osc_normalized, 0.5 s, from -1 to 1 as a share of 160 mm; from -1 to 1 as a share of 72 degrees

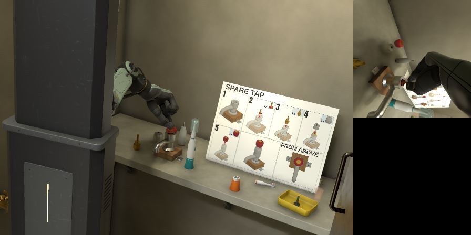R 487 -121 127, -13 -64 -76, 98 -20 0, 0, tips 20 41 149, 23 61 150, 8 54 76, -13 52 67. Camera -1039 -495 758, 91 21 -36, 27 -96 11

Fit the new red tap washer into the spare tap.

[0.002, 0.002, -0.083, 0.000, 0.000, 0.000, 1.00, 0.000, 0.000, 0.000, 0.000, 0.000, 0.000, 0.000, 0.000, 0.000, 0.000, 0.000, 0.000]
